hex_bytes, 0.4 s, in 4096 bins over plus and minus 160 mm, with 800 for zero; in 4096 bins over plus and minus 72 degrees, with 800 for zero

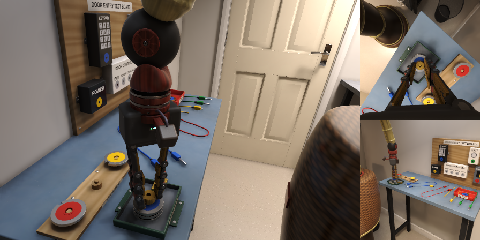R -38 317 341, 0 100 0, -90 0 -43, 26. Camera 372, 3 43 90, 100 -7 0

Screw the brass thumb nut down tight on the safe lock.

8027FC80380A7FDD4CFFF
